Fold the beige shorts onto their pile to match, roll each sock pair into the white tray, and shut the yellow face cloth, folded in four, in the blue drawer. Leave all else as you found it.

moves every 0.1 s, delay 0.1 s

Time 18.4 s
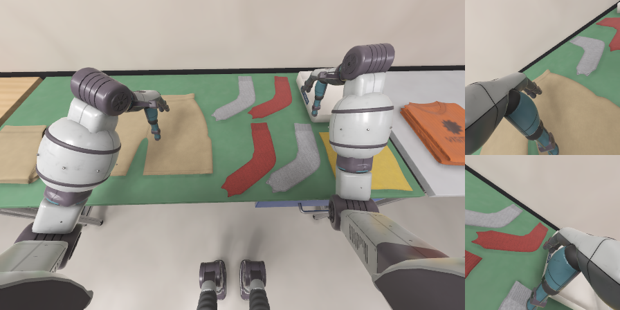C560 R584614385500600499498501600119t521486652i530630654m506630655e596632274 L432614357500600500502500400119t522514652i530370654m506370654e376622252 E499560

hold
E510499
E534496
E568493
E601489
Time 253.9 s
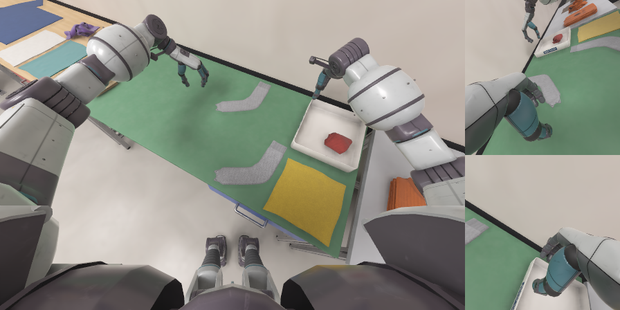C563 R603633406500600499550501587056t521520653i530596654m506596654e642598280 L453636424500600500400500492056t521480653i530404655m506403654e387574323 E500563

hold
hold
hold
hold
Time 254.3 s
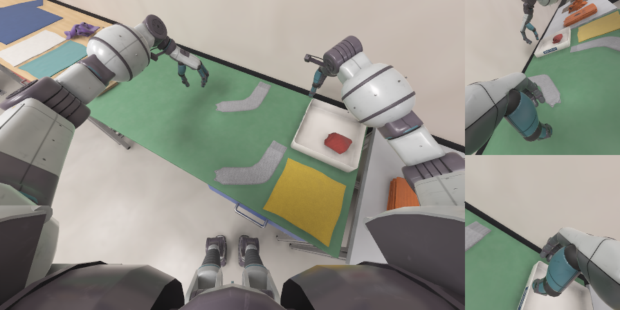C563 R600633408500600500550500587056t521520653i530596654m506596654e638599284 L453636424500600500400500492056t521480653i530404655m506403654e387574323 E500563

hold
R491501509 L506502500t500497500i500503500m500503500
R483501518 L513503500t501493500m500501500
R477501525 L519504500t500497500i500501500m500501500
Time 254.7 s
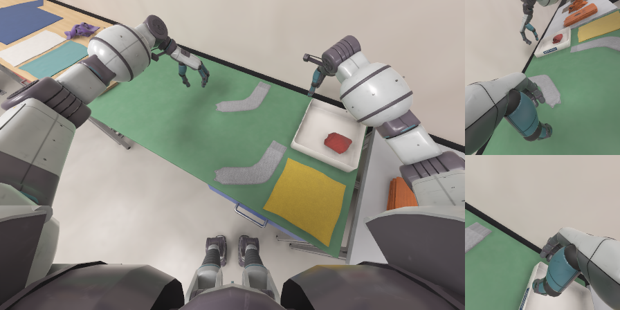C563 R598633411500600500550501587056t521520653i530596654m506596654e637599285 L455636424500600500400500492054t521479653i530405655m506405654e387574323 E500563

R476501527 L520505500i500501500m500501500
R473503528 L521507500
R472505529 L522508500t500501500e511502505
R471506530 L523509499m500501500e511502505
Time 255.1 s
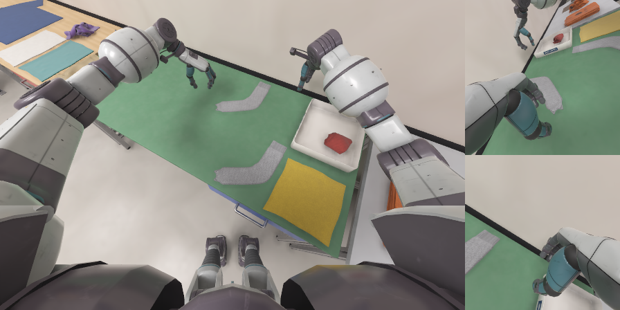C563 R588634422500600499550501587056t521520653i530596654m506596654e627601296 L463639424500600500400500492050t521477653i530407655m506406654e391576325 E500563

R470507531 L523509500
R470510531 L522513499
R471512531 L523513499
R473513529 L521513500
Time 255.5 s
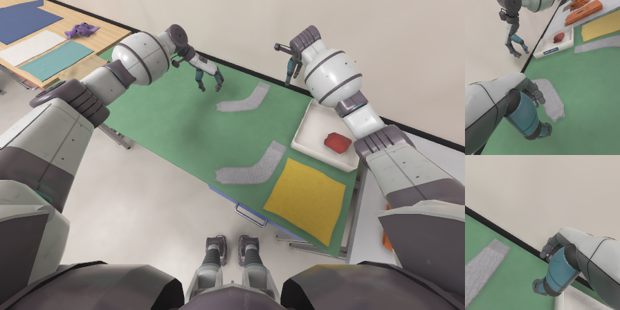C563 R576638435500600499550501587056t521520653i530596654m506596654e613602308 L473643424500600500400500492050t521477653i530407655m506407654e396578327 E500563

R474514527 L520514499
R475515526e472496519 L519516499
R476517525e472495518 L518516499
R478518523 L516518499
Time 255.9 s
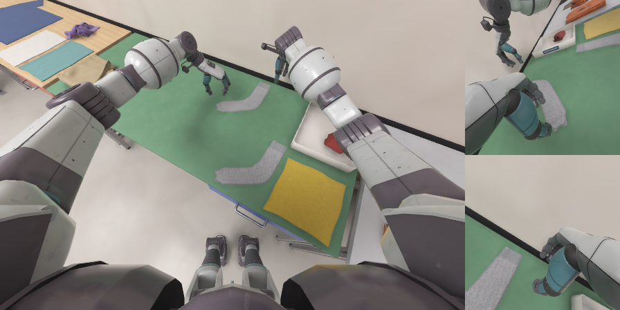C563 R565644446500600499550501587056t521520653i530596654m506596654e599600317 L481649423500600500400500492050t521477653i530407655m506407654e402581328 E500563

R480519520 L514517500
R482519518 L512517500
R484520516 L511516499
R486520514 L508517499e509504501
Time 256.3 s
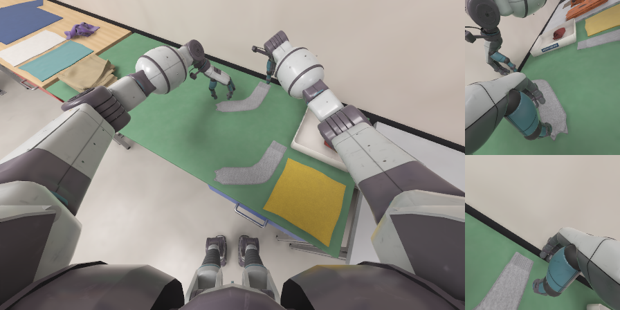C563 R557652454500600499550501587056t521520653i530596654m506596654e587598323 L487657423500600500400500492050t521477653i530407655m506407654e407585329 E500563

R488520512 L508517499e509504501
R490523509 L506517500
R492527507 L504518499
R494526506 L503516500
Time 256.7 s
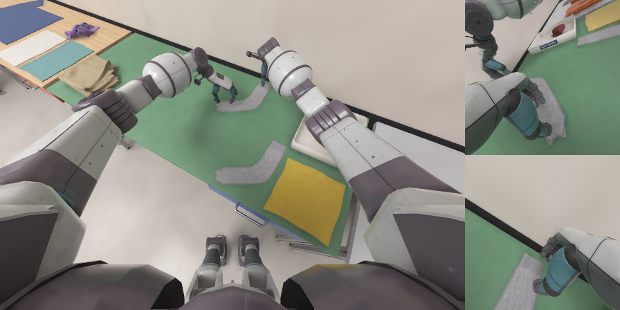C563 R552661459500600499550501587056t521520653i530596654m506596654e577597327 L490664423500600500400500492050t521477653i530407655m506407654e411587329 E500563

R496521506 L503512501
R497515503 L502509500
R500510500 L500508499
R500507500 L500506500
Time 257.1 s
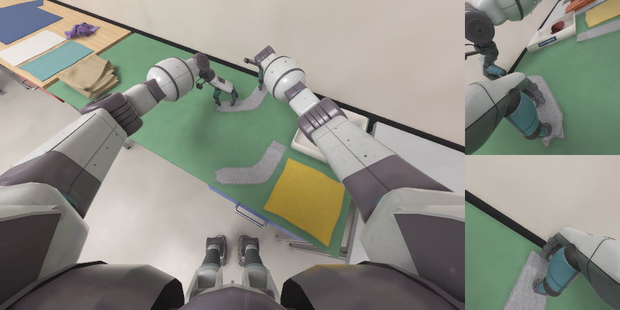C563 R550669461500600499550501587056t521520653i530596654m506596654e571597329 L491669423500600500400500492050t521477653i530407655m506407654e414590329 E500563

R500507500 L500506500
R500507500 L500506500
R501506500 L500505500
R500504500
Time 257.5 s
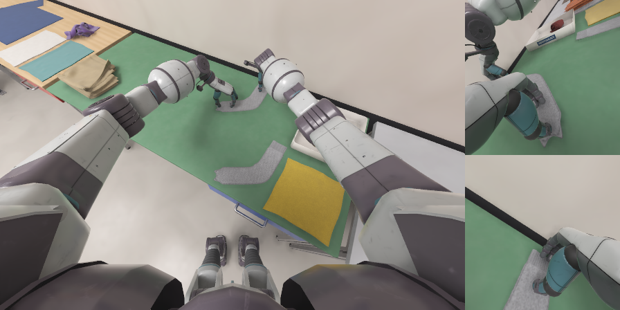C563 R550672461500600499550500587056t521520653i530596654m506596654e569597329 L491671423500600500400500492050t521477653i530407655m506407654e415591329 E500563

L500502500
hold
R500500500
hold
R500502500502500499500 L500502500500501499500
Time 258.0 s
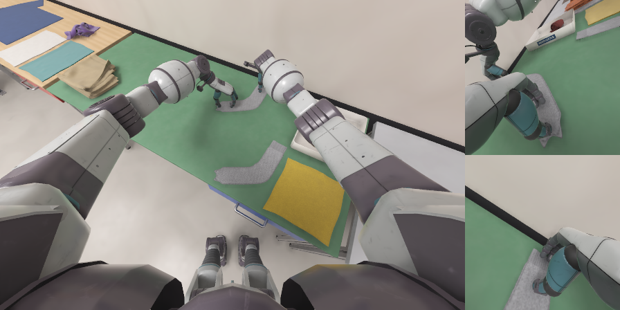C563 R550672461500600500550500587056t521520653i530596654m506596654e569598329 L491672423500600500400500492050t521477653i530407655m506407654e416591329 E500563

R499503500503500498500t500502500i500499500m500498500 Lt500498500i500502500m500501500
R499503498t500504500i500498500m500499500 L501502500500500499500t500495499i500503500
R499503498501500499500t501515498i500491499m500496499 Lt501486498i500508499m500504499
R499503498t502527495i500483497m500492498 L503502501t502475495i500515497m500508498
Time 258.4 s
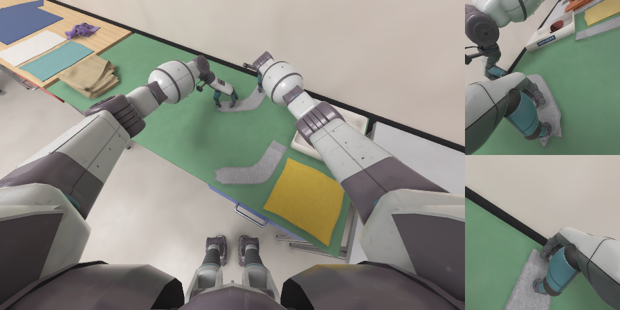C563 R550672461502600502550497587052t521522653i530595654m506595654e570599328 L491672423501600500400501493046t521475653i530409655m506408654e416591329 E500563

R499502498t503533492i500479496m500488498 L503502501t503468491i500521495m500512497
R499501499t502525493i499483497m500488498 L503501501t503475492i500518495m500511498
R499500499t501516495i499488497m500489498 L502500501t501486496i500512497m500509499
R498499498t500505499i500494499m500493499 L502499500t500496500i500506499
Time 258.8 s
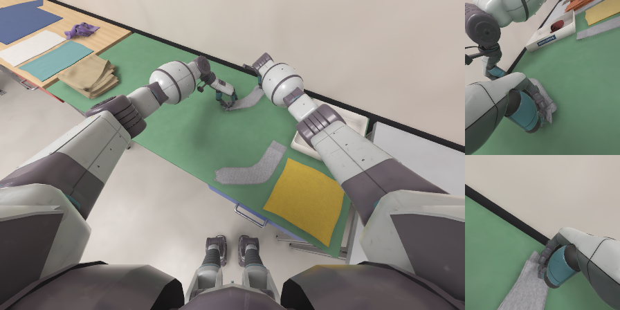C563 R549673460502600503550497587002t524555646i529573651m506581652e571600326 L492672423502600500400502493001t524446646i530427651m506421651e416592328 E500563

R499500497t500499502i500497500m500496501 L502500500t500499501m500503501
R499500497t499496503i500499501m500499502 L503500500t499502502i499504500
R499502497t499495503 L503501500t499503502i500503500m500501501
R499502497t499495503i500501502m500499501 L503501500t499504502i500501501
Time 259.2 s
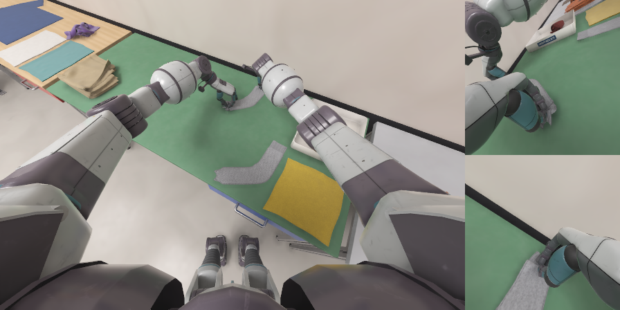C563 R549673459502600503550496587001t523553648i529572652m506576653e572601326 L493672423502600500400502493000t523447649i530429652m506425652e417592329 E500563

R499501497i500500501 L502501500t500502501m500501501
R499501497t500501500i500498500m500497500 L502501500t500500501i500501500
R499502498t500505499i500496499m500496500 L502501501t501496499i500503499m500503500
R498502498t501512496i500491497m500494498 L503502501t501487495i500509497m500506498
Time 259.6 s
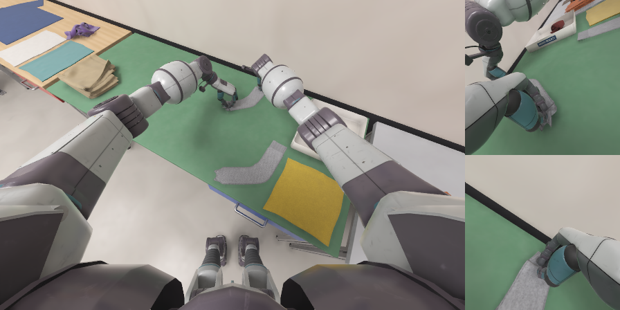C563 R548673458502600503550496587002t522550650i529571653m506574653e573602325 L494672423502600500400502493000t522449650i530430652m506426653e418592329 E500563

R498501498t502515495i500490497m500494498 L503502501t502483493i499512496m500507498
R498501498t502519492i500486495m501493497 L503502500t503480491i499515494m501506497
R499501498t503518492i500486495m501494498 L503502500t503480491i499516494m501505498
R498502498t503518492i500484494m500494498 L503502500t503479491
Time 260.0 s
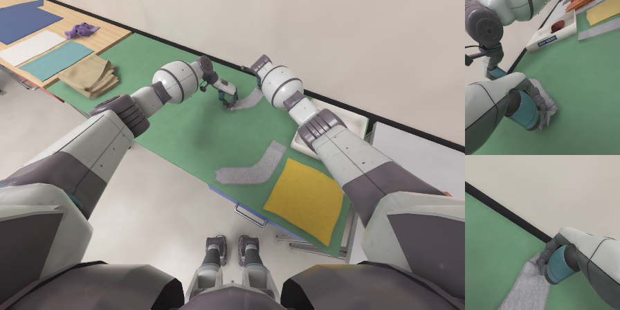C563 R548673457502600503550496587000t522557649i530568652m506568651e573603324 L495672424502600500400502493000t522446649i529431653m506433651e419592330 E500563

R499502498m500494498 L503502501i500517494m500504499
Rt503519491i498483493m500494498 Lt504478490i500517493m500505499
Rt503520491i498483493m500494498 Lt504479491i500517493m500506498
Li500516493
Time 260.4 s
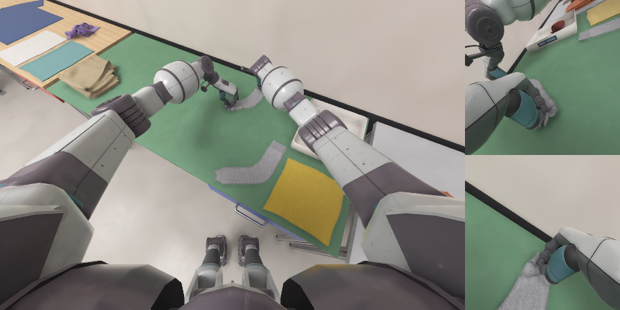C563 R547673456502600503550496587000t521557649i530568653m506567652e574604324 L496672424502600500400502493000t521442648i529434653m506434652e420592330 E500563

Ri500482493m501494498 Li499517493m500505498
Rt504521490m501493497 Lt505481491m500505498
Ri498482492
Ri497482492 Lt505480491i500519492
hold
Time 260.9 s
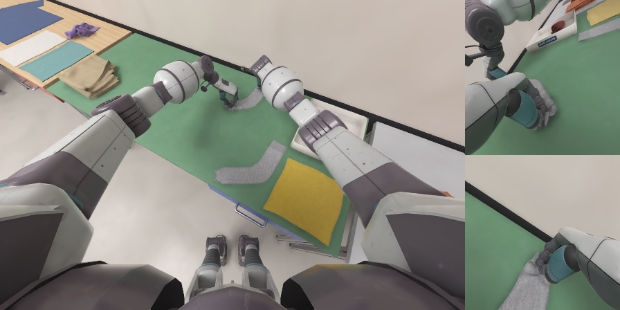C563 R548673456502600503550496587000t522557649i531568653m506566652e574604324 L496672424502600500400502493000t519442649i528432654m506436651e420592330 E500563

Lt506480491
Ri500481492 Lm501505498
R500502500 L500502501t506479490i501520491
R500499500 L500499501
R500495501e505497501 L500495500m500506497
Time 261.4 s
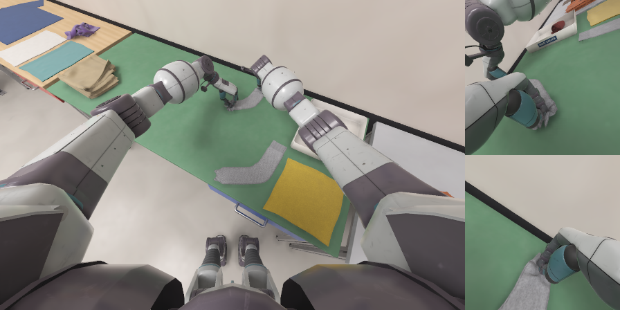C563 R547673456502600503550496587000t521557649i529568654m506566652e574604324 L496672424502600500400502493000t520442649i530433654m506436652e420592330 E500563

R500490501t504522490 L500491500i495518492
R500487501 L500488500e494492502
R500487500i500480491 L500488500
R500489499m501493496 L499490499i499520491
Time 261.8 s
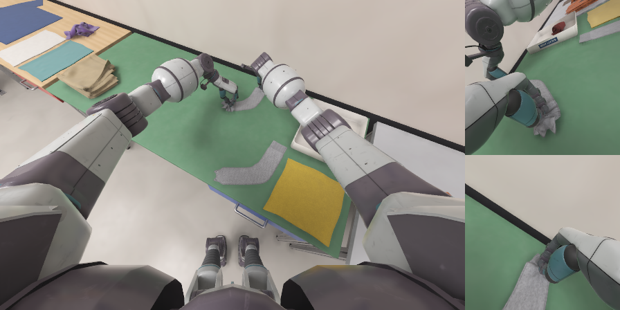C563 R547669456502600503550496587000t521558650i529569654m506566653e576603324 L496668423501600500400502493000t519439648i530434654m505436652e417590329 E500563

R500492499 L500493499m501507497
R500494500m500493497 L500494501i498519491
Rt505523489 Li495516492
Lt505481491
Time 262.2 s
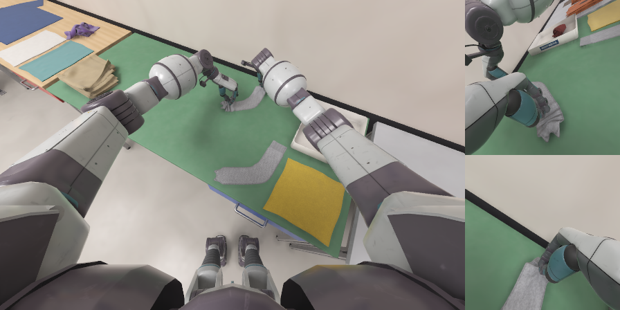C563 R547665456502600503550496587000t520557650i527569654m506566652e577602324 L496664423502600500400502493000t521439648i534437653m506436652e416588330 E500563

Lt505481491
Lt503487493i496513494m500505498
Lt502493496i497508496m500502499
Lt501500499i497504498m500500501
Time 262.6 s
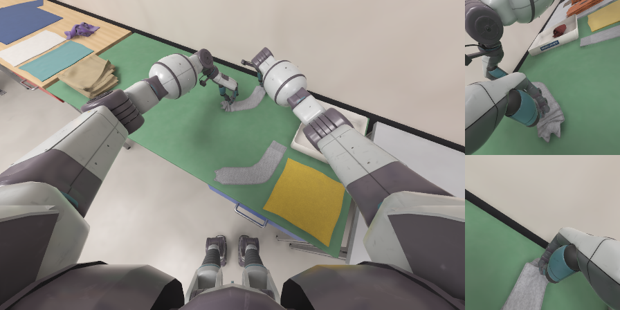C563 R547665456502600503550497587000t519557650i527569654m505565653e577602324 L496664423502600500400502493000t520439648i533436653m505436652e416588330 E500563

L500501499t501507502i499500501m500497502
Lt500511503i499497502m500496502
Lm499496502
hold
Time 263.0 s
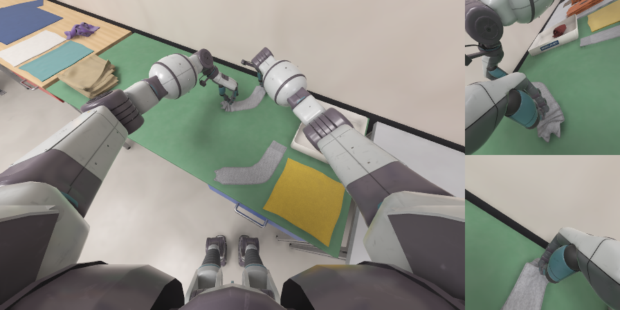C563 R547665456502600503550497587000t519557650i527569654m505565653e577602324 L496664423502600500400502493000t519443649i532434655m505434654e416588330 E500563

Lt501493498i500506498m500502499
Lt503483494i499512495m501506497
Lt502492497i499504497m501500498
Lt501515502i500486501m500484502
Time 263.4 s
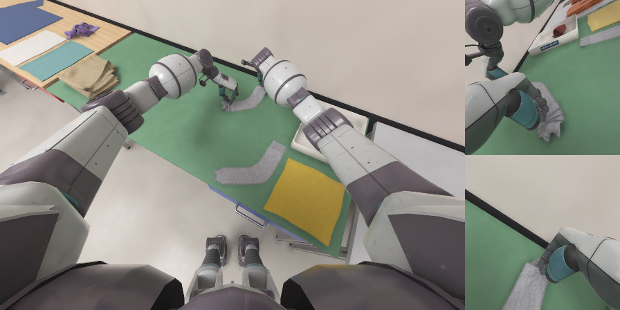C563 R547665456502600503550497587000t519557650i527569654m505565653e577602324 L496664423502600500400502493000t520445650i532435654m505434654e416588330 E500563

Lt500531503i500475502m500479502
Lt500533503i499478501m500478501
Li499482500m501485499
hold
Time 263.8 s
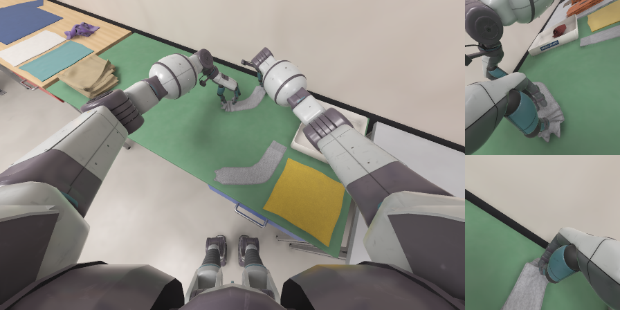C563 R547665456502600503550497587000t519557650i527569654m505565653e577602324 L496664423502600500400502493037t520471652i532414656m505414655e416588330 E500563

Li500496500
Lt501500501
Li499500500
Li499501499
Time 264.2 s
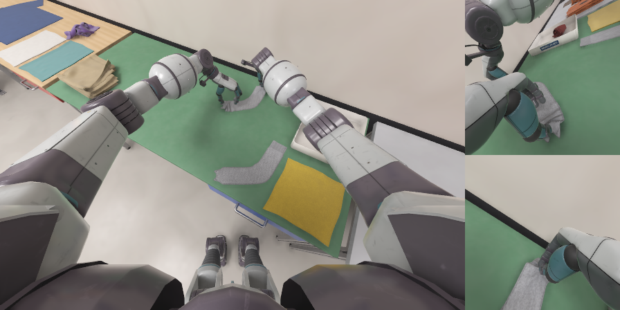C563 R547665456502600503550497587000t519557650i527569654m505565653e577602324 L496664423502600500400502493054t520479653i531405655m506405654e416588330 E500563

hold
L501501501
hold
hold
L500501501
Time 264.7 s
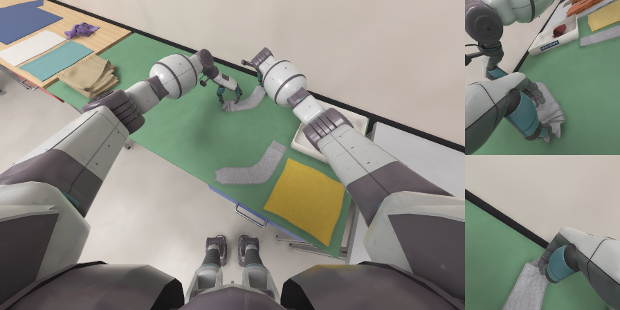C563 R547665456502600503550497587000t519557650i527569654m505565653e577602324 L496665424502600500400502493053t521479653i530406654m506405654e416588330 E500563

hold
hold
L500501500
L501501501
hold
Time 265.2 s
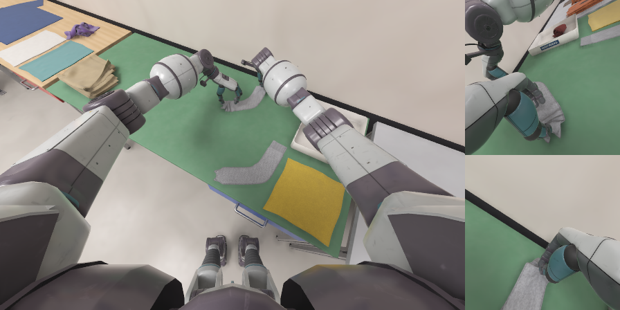C563 R547665456502600503550497587000t519557650i527569654m505565653e577602324 L496665424502600500400502493053t521479653i530406654m506405654e417588330 E500563

hold
L500501500
hold
L500501500
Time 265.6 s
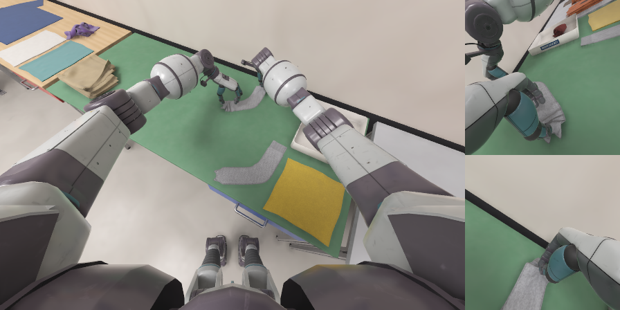C563 R547665456502600503550497587000t519557650i527569654m505565653e577602324 L497665424502600500400502493053t521479653i530406654m506405654e417589331 E500563

L500502501
L500505501
L501508500
L500509500
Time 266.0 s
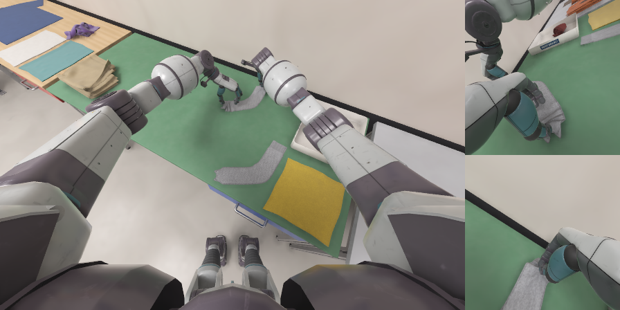C563 R547665456502600503550497587000t519557650i527569654m505565653e577602324 L497667424502600500400502493053t521479653i530406654m506405654e418589331 E500563

L500509500
L500509500
L501509499
L500508499
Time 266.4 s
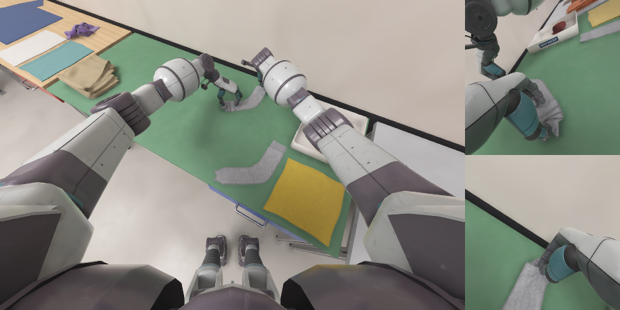C563 R547665456502600503550497587000t519557650i527569654m505565653e577602324 L497670424502600500400502493053t521479653i530406654m506405654e420590330 E500563

L500505500
Lt501499500m500501500
Lt501498500i500501500
Lt501486498i500508499m500504499
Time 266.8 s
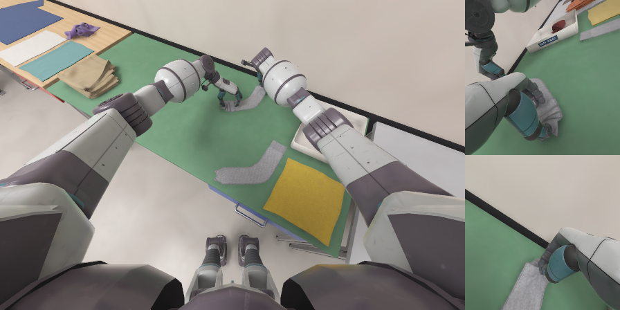C563 R547665456502600503550497587000t519557650i527569654m505565653e577602324 L497672425501600500400501493052t521478653i530406654m506406654e421591330 E500563

Lt502474495i500515498m500508499
L500502500t503468492i499519496m500511498
Lt502476493i499516496m500510498
L500501500t501491498i500509498m500507499
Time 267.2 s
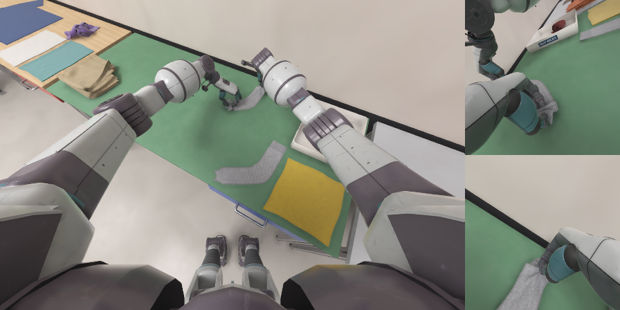C563 R547665456502600503550497587000t519557650i527569654m505565653e577602324 L497672424501600500400502493010t523450647i529423651m506416652e421591330 E500563

L501500500t500501502i500503501
Lt499505503i500501501m500502501
Li500501501
L501501500t499503502m500502501
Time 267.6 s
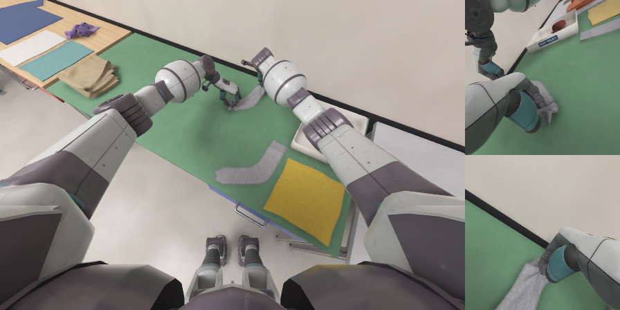C563 R547665456502600503550497587000t519557650i527569654m505565653e577602324 L497672424502600500400502493008t523451649i529426652m506421652e421591330 E500563

Lt500502501
Lt500503501i500499501m500501501
Li500499501m500501501
L501502500t500496499i500503500m500503500
Lt501489497i500507498m500505499
Lt502479492i500513495m500508497
